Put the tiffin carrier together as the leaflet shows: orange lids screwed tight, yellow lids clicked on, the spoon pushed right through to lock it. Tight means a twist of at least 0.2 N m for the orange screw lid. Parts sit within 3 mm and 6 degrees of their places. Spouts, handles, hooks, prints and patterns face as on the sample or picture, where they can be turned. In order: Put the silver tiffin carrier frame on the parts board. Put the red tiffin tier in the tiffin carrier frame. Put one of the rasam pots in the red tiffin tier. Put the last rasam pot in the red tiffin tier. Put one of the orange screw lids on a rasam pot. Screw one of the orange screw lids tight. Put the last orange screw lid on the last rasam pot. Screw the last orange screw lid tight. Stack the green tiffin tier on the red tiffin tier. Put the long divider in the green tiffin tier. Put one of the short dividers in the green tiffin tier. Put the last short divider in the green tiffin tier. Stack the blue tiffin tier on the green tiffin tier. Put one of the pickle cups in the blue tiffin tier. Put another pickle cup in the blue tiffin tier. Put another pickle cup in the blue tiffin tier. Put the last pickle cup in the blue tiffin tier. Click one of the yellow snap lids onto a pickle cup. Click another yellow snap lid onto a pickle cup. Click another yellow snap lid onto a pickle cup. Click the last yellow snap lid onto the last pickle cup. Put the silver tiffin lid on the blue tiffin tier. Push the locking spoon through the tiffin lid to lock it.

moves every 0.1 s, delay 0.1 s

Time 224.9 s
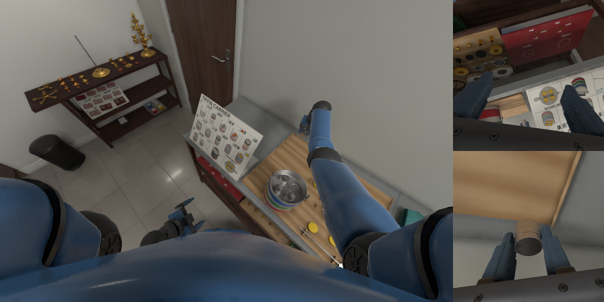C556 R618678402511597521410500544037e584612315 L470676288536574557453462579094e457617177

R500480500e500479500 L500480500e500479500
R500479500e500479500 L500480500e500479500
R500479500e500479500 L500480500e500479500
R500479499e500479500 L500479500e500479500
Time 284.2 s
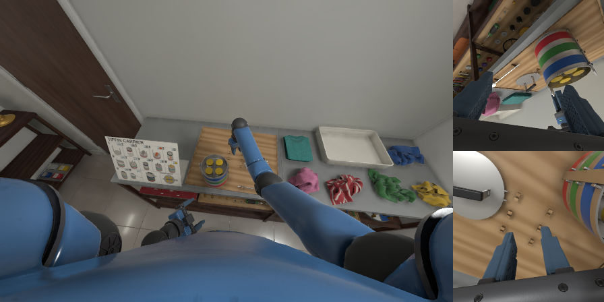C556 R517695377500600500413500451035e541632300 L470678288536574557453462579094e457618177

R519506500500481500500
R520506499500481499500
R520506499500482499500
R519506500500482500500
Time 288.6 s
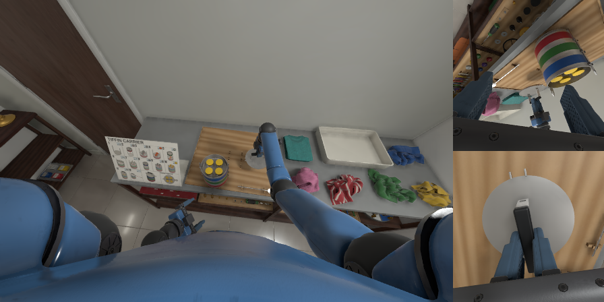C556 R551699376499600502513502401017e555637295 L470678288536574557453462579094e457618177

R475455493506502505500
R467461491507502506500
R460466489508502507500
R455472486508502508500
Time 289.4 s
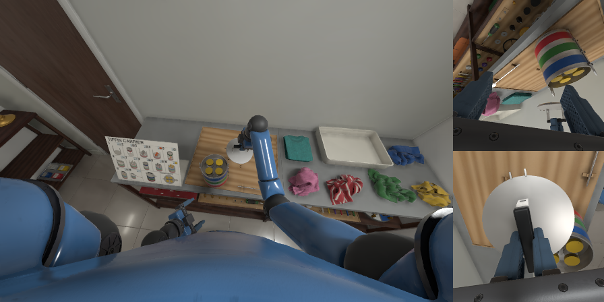C556 R522669367482596520506521402017e548644283 L470678288536574557453462579094e457618177

R451491481491502504500
R451495480489502503500
R454498481488502503500
R467506486491502502500
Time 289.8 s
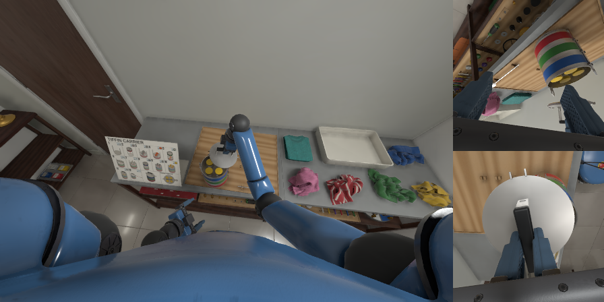C556 R498664357476597509501510400017e540642285 L470678288536574557453462579094e457618177

R482512492495501501500
R493508496
R499502499
R501499500500500501500
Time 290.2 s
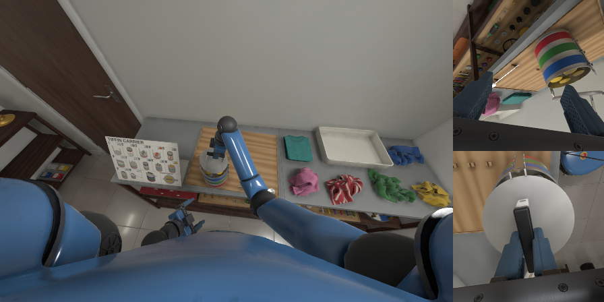C556 R488667352475597500499500400017e536640286 L470678288536574557453462579094e457618177

hold
hold
R500506500
R500512500
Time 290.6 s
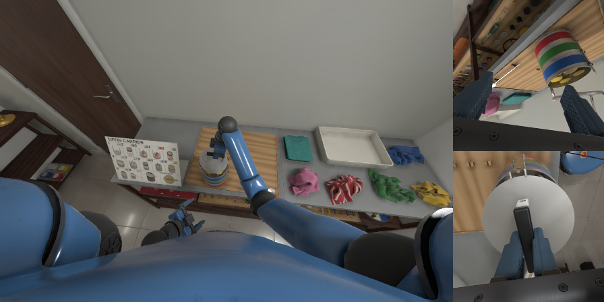C556 R488667352474597500499500400017e536640286 L470678288536574557453462579094e457618177

R500514500
R500514500
R500513500500500499500
R500512500500500498500
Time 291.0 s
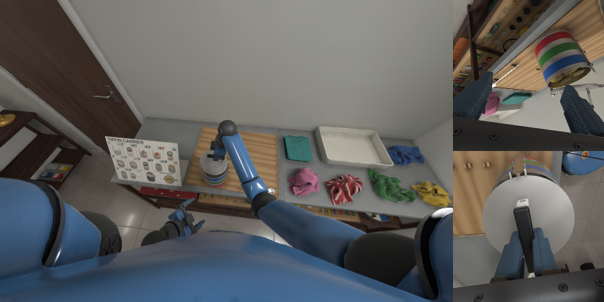C556 R488674353474597500499500400017e537641284 L470678288536574557453462579094e457618177

R499510500500500495500
R498507500500500492500
R497506500500500491500
R498506500500500491500
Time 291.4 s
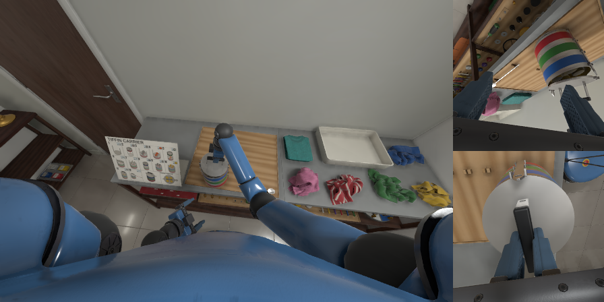C556 R487678353481598500499500400017e535640285 L470678288536574557453462579094e457618177

R498505500500500492500
R498504500500500493500
R498503500500500494500
R499502500500500496500
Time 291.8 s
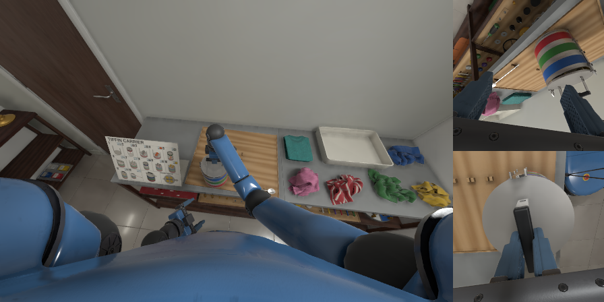C556 R486681353494600500499500400017e531638286 L470678288536574557453462579094e457618177

R499502500500500497500
R498502500500500497500
hold
hold
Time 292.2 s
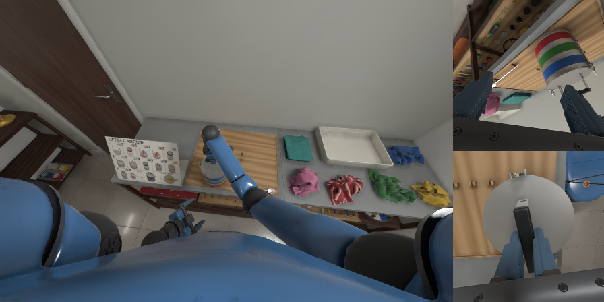C556 R485682353500600500499500400017e528637287 L470678288536574557453462579094e457618177

R500500500
hold
R500500500501500500510
R500500500501500500509
hold
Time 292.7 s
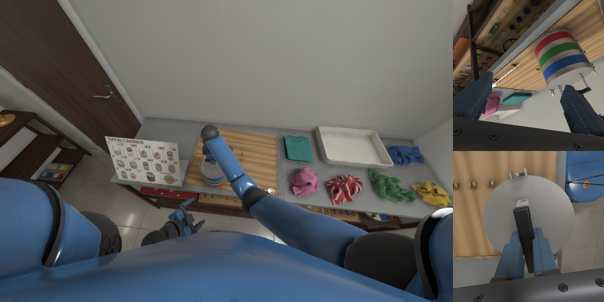C556 R484682353500600500499500400017e528637287 L470678288536574557453462579094e457618177

R500501500500500500500
hold
hold
R500499500
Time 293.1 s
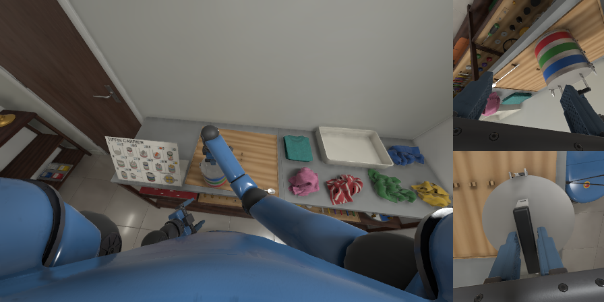C556 R485683353500600500499500400026e528637287 L470678288536574557453462579094e457618177

hold
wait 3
R500487500
R503474499501500500496
R517474495503501501500
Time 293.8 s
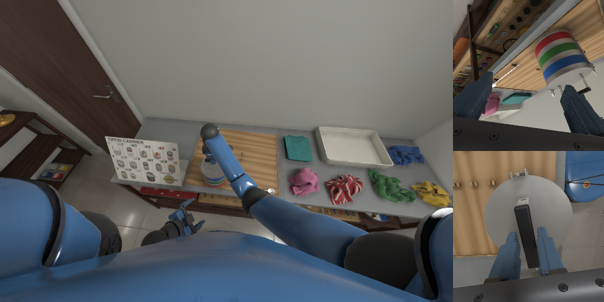C556 R485678353500600501499501400026e528637287 L470678288536574557453462579094e457618177

R533483491506502502500
R543499489508502503500
R548514488509502503500
R548523487508502503500
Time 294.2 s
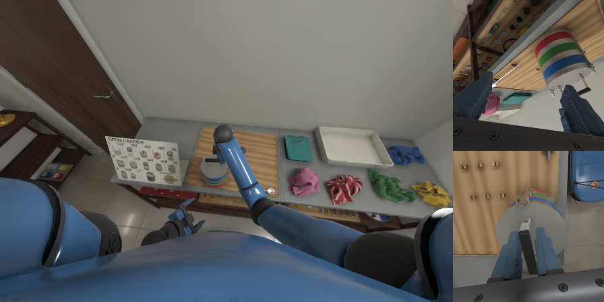C556 R500674349496599511496511401022e536643280 L470678288536574557453462579094e457618177

R546525487506502502500
R545526488504502501500
R545528488501502500500
R544529487499502499500
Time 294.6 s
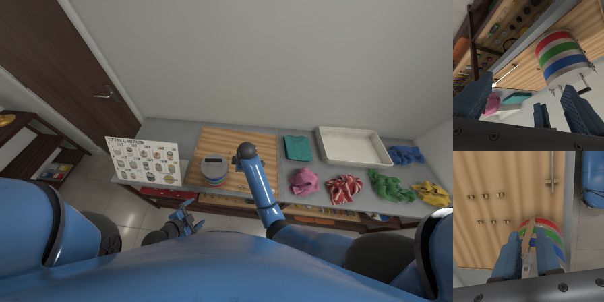C556 R520685344493598519493518402022e549651263 L470677288536574557453462579094e457618177

R543530486498502499500
R543531486497502498500
R543531486496502498500
R543532486495502498500
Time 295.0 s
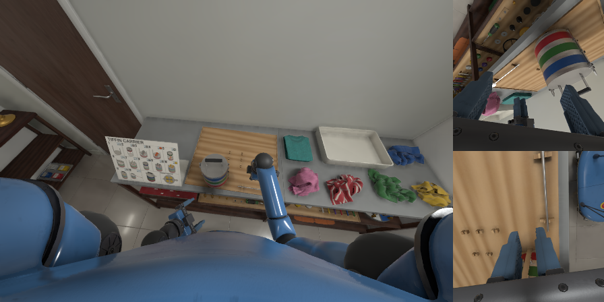C556 R540699338495599515490515402022e555653252 L470678288536574557453462579094e457618177

R542532486494502498500
R541532486493502498500
R539531487493502497500
R532525489494501497500
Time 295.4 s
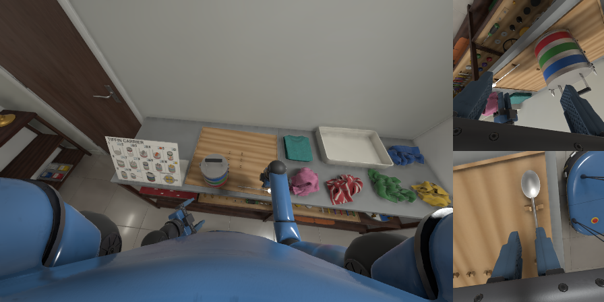C556 R557712332497600507488507401022e557654248 L470678288536574557453462579094e457618177

R523517493496501498500
R513509496
hold
hold
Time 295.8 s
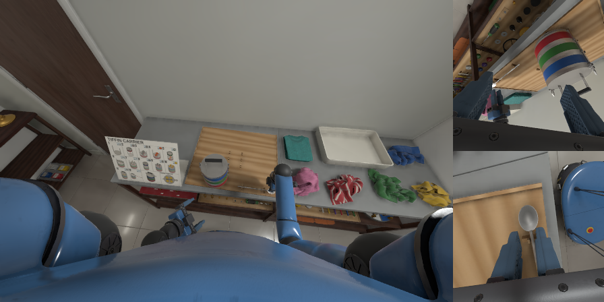C556 R567721329500600501486501401022e558654249 L470678288536574557453462579094e457618177

hold
hold
R495502501500500505500
R489505501501500511500
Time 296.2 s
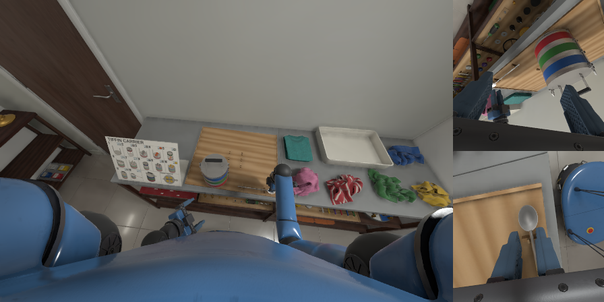C556 R567721329499600501486501401022e558654249 L470678288536574557453462579094e457618177

R485507502502500515500
R483508502503500517500
R482507502503501518500
R483507502503501518500
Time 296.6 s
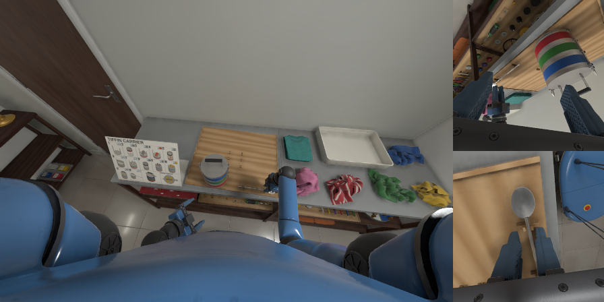C556 R560724330476597504486500401022e559653250 L470678288536574557453462579094e457618177

R487509502502500514500
R491511502501500510500
R495513501
R498514500
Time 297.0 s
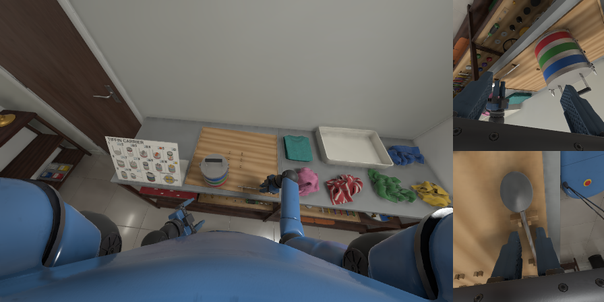C556 R555728330457590506485500401022e560653252 L470678288536574557453462579094e457618177

R500508499
R500502500501500500500
hold
R500500499500500500478
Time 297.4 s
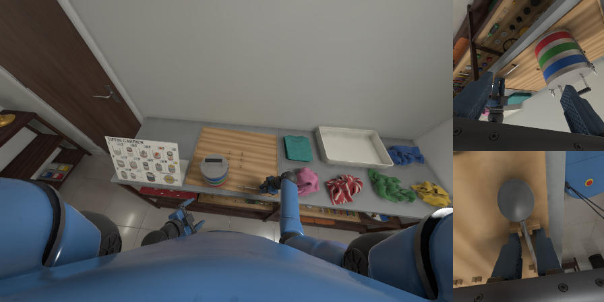C556 R554731330457590507485500401022e560653253 L470678288536574557453462579094e457618177

hold
hold
hold
hold
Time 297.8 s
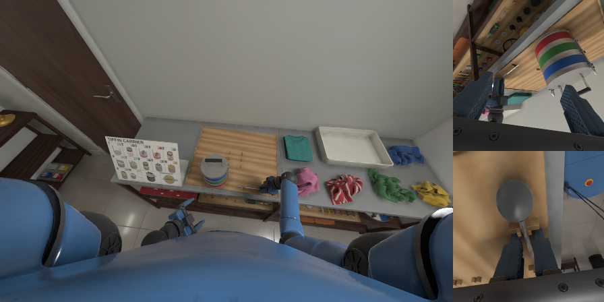C556 R554732330457590507485500401011e560653253 L470678288536574557453462579094e457618177

R500499500
hold
hold
hold
R500489501 L501501514496500501460
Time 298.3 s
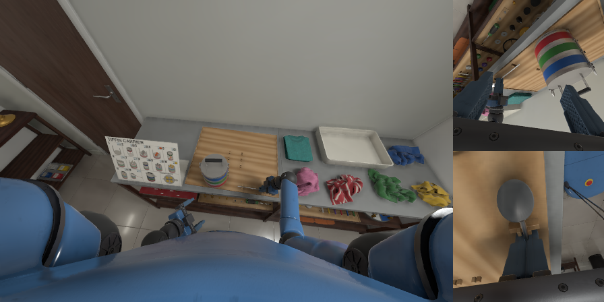C556 R554731330457590507485500401005e560653253 L470678288536574557453462579094e457618177

R499477503499500501500 L501503529492500501460
R495469511496498501500 L499504539490502501460
R493464519493496501500 L496505545489504501500
R492463524492496501500 L494505547490506501460
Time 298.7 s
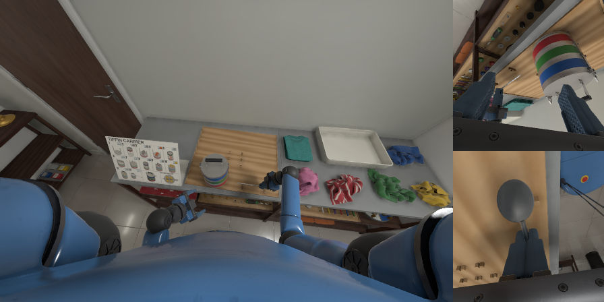C556 R554720334457590502487496401005e561653255 L470679302536581547455471584080e451632191

R492464525492496501500 L492505547491508501467
R491463524492495501500 L489505545492510500500
R491463523492495501500 L486505543493511500500
R491466521492496501500 L485506543493511500500
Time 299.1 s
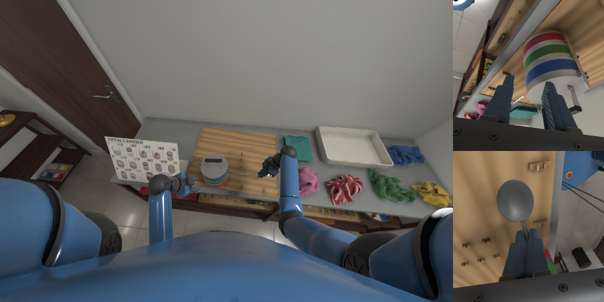C556 R549704344456589488494484401005e562650269 L465682322540586531467483593040e453650223

R492470519493496500500 L484506543492512500500
R495478514495497500500 L483507542493513501500
R497486509497499500500 L483508541494514502500
R499494503 L487509535494513502500
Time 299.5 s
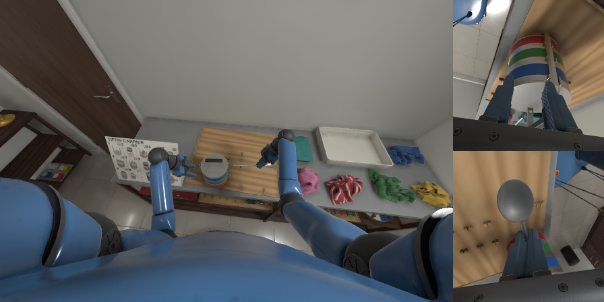C556 R547692351457587478499475403005e563644284 L458685341544589512486493599040e449654254

R500498500 L492511528495510501500
R500499499500500501500 L501514517497506501500
L509515508499503501500
L511513502
